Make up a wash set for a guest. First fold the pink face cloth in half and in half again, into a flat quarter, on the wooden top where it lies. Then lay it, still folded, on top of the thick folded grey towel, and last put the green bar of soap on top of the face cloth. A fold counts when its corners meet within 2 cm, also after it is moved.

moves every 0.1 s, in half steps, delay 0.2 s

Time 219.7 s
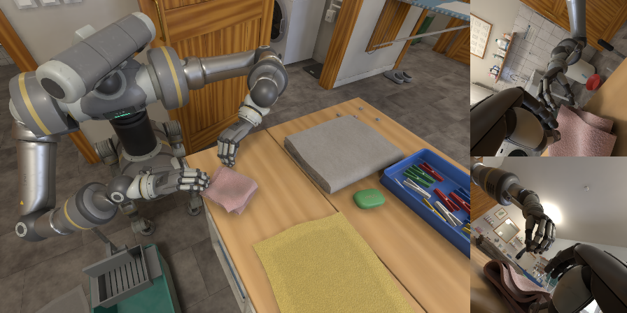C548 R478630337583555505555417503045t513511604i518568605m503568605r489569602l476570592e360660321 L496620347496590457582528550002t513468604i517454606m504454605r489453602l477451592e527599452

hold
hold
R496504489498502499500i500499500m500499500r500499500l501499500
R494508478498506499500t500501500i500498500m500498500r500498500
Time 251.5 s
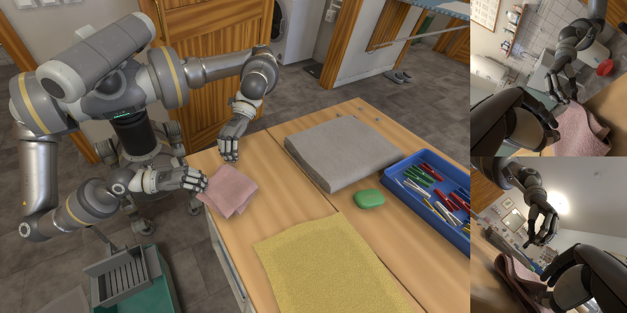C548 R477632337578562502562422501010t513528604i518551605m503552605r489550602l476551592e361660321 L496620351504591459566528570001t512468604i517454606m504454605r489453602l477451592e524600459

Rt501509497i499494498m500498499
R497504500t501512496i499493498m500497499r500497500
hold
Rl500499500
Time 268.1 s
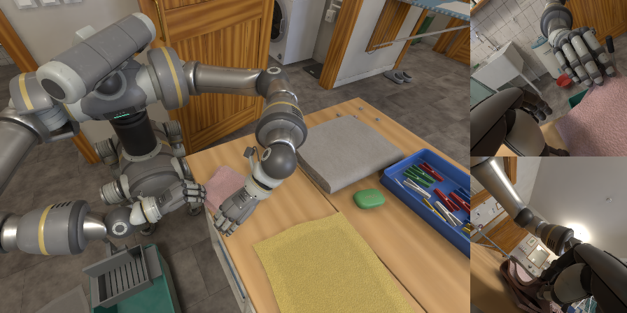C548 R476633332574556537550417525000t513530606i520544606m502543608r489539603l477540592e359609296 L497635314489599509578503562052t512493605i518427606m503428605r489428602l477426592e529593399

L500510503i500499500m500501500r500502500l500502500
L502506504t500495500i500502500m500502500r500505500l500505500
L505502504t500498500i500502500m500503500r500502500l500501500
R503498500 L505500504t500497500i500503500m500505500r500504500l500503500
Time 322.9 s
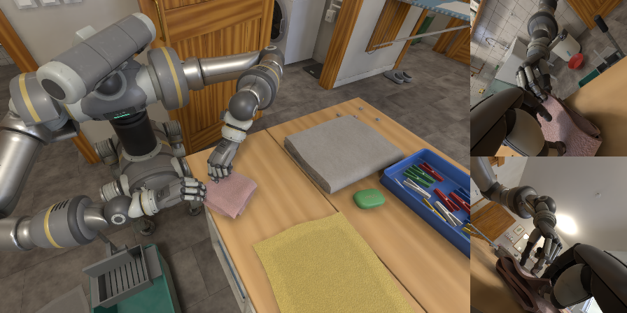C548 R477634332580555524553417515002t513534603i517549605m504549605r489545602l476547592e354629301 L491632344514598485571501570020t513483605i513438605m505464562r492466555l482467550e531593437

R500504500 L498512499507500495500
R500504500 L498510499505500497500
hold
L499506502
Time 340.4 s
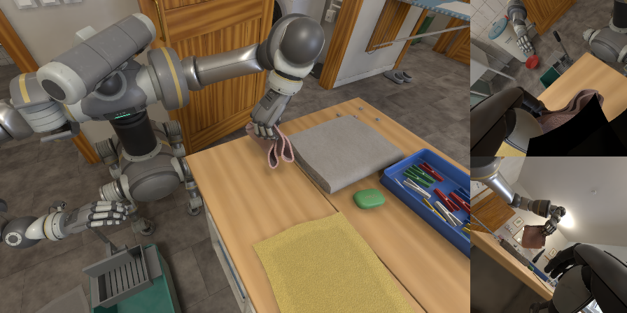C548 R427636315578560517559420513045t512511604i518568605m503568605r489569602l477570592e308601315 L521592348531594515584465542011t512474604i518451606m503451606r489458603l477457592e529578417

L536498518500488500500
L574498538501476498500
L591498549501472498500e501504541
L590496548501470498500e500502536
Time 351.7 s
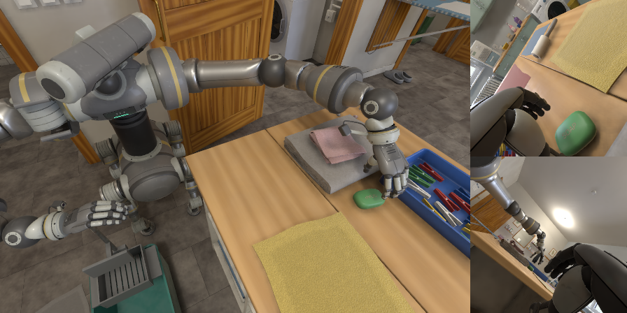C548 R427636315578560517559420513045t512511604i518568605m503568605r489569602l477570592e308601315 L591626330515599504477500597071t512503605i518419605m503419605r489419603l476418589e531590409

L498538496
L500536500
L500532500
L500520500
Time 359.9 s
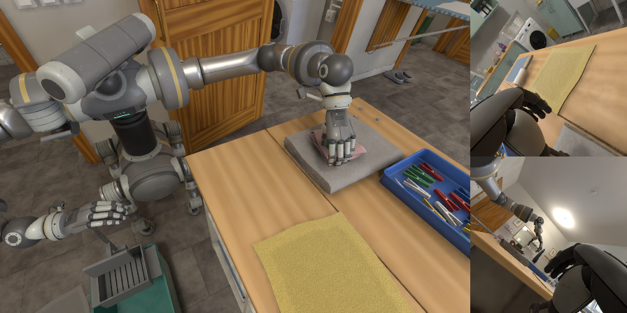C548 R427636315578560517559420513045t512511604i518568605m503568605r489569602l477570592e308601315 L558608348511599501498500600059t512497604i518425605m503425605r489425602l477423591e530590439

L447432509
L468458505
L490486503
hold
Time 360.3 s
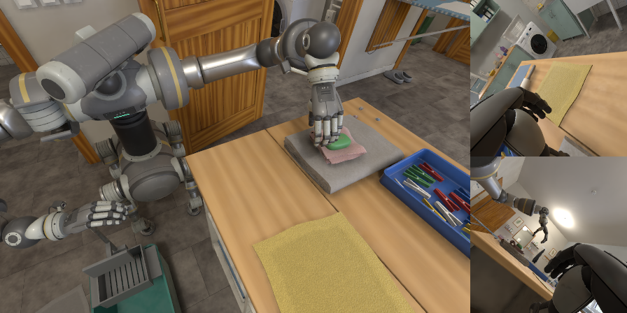C548 R427636315578560517559420513045t512511604i518568605m503568605r489569602l477570592e308601315 L548594350511599501498500600059t512497604i518425605m503425605r489425602l477423591e529586440

hold
L522524494
L545550492
L556564490
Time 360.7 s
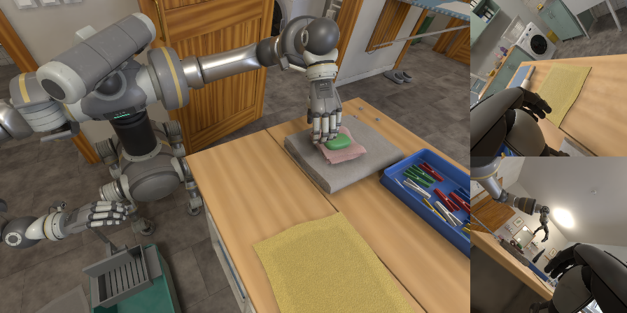C548 R426636315578560517559420514045t512511604i518568605m503568605r489569602l477570592e308601315 L549596349511599501498500600059t512497604i518425605m503425605r489425602l477423591e529587440

L555562492497498500500
L552556492
L547556491
L533552493
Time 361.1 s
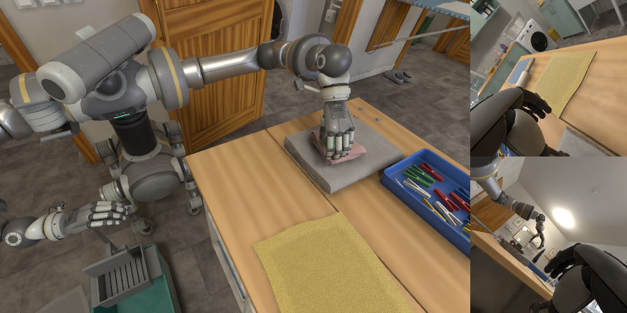C548 R427636315578560517559420513045t512511604i518568605m503568605r489569602l477570592e308601315 L561609348510599500497501600059t512497604i518425605m503425605r489425602l477423591e530590439

L518546496
L511540499e501516498
L506538499
L503532500
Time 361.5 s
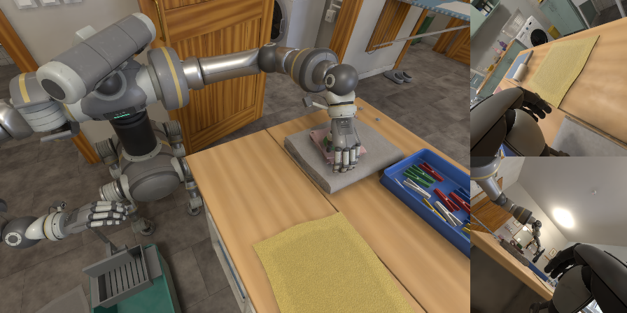C548 R427636315578560517559420513045t512511604i518568605m503568605r489569602l477570592e308601315 L566619347510599500497501600059t512497604i518425605m503425605r489425602l477423591e530592438

L500520500
L500516500
L500516500
hold
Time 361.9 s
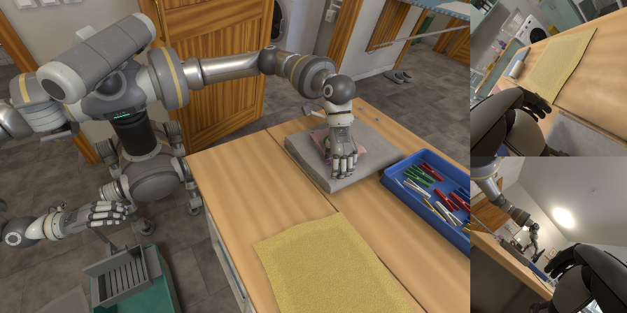C548 R427636315578560517559420514045t512511604i518568605m503568605r489569602l477570592e308601315 L567625347510599500497501600059t512497604i518425605m503425605r489425602l477423591e530594439

hold
hold
hold
L500492497
L498480499
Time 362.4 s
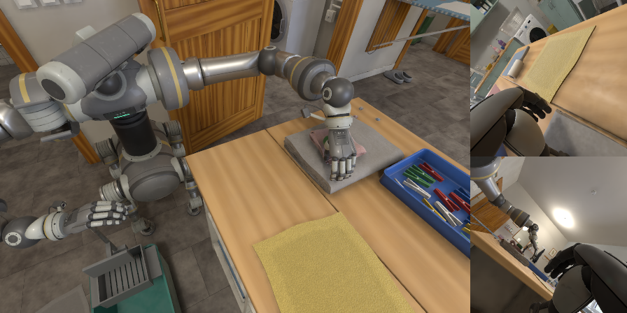C548 R427636315578560517559420513045t512511604i518568605m503568605r489569602l477570592e308601315 L567626347510599500497501600059t512497604i518425605m503425605r489425602l477423591e530594439

L494464498
L489452501
L473440505
L458434508
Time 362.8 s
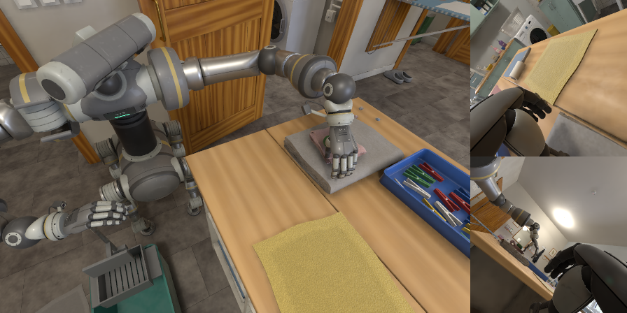C548 R427636315578560517559420513045t512511604i518568605m503568605r489569602l477570592e308601315 L566620346510599500497501600059t512497604i518425605m503425605r489425602l477423591e530592438

L450428509
L446428511
L443428511
L447432512
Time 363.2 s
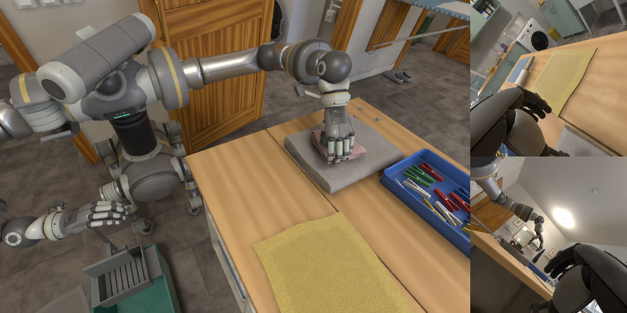C548 R427636315578560517559420513045t512511604i518568605m503568605r489569602l477570592e308601315 L557605348511599500497501600059t512497604i518425605m503425605r489425602l477423591e530589440

L467456507
hold
hold
hold
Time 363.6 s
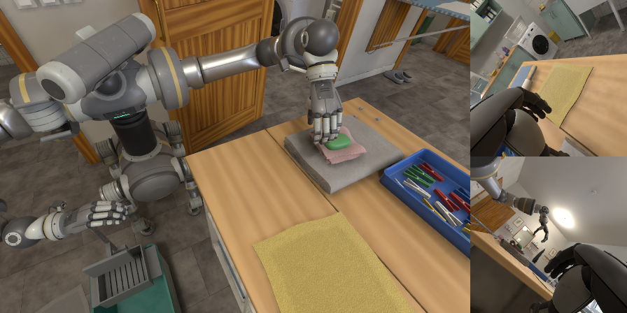C548 R427636315578560517559420513045t512511604i518568605m503568605r489569602l477570592e308601315 L547594350511599500497501600059t512497604i518425605m503425605r489425602l477423591e529587440

hold
hold
hold
hold
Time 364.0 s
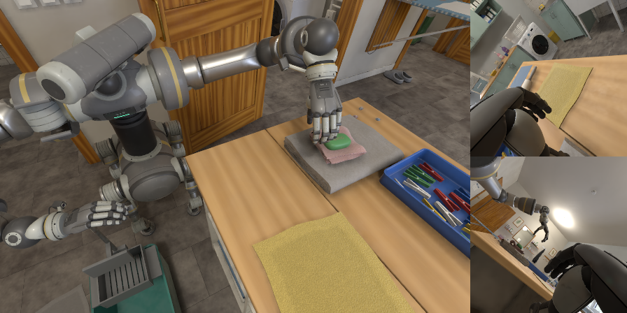C548 R427636315578560517559420513045t512511604i518568605m503568605r489569602l477570592e308601315 L548594350510599500497501600059t512497604i518425605m503425605r489425602l477423591e529587440

hold
hold
hold
hold
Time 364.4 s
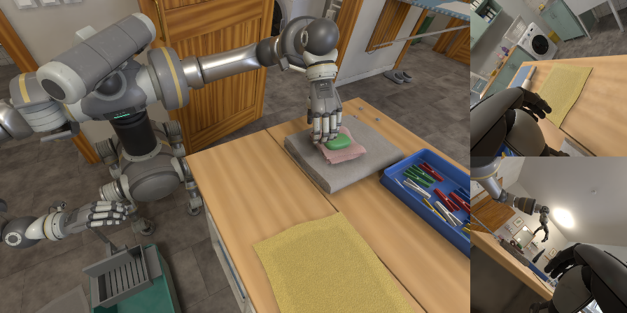C548 R427636315578560517559420513045t512511604i518568605m503568605r489569602l477570592e308601315 L548594350510599500497501600059t512497604i518425605m503425605r489425602l477423591e529587440

hold
hold
hold
hold
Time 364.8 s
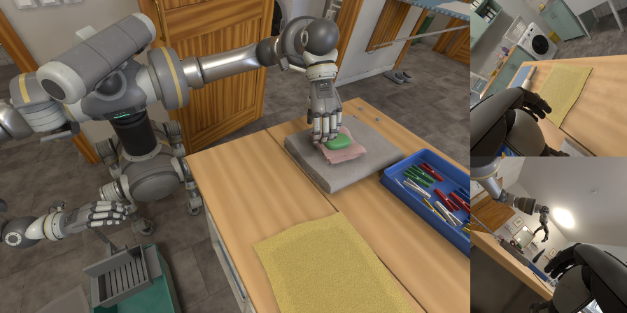C548 R427636315578560517559420513045t512511604i518568605m503568605r489569602l477570592e308601315 L548594350510599500497501600059t512497604i518425605m503425605r489425602l477423591e529587440

done
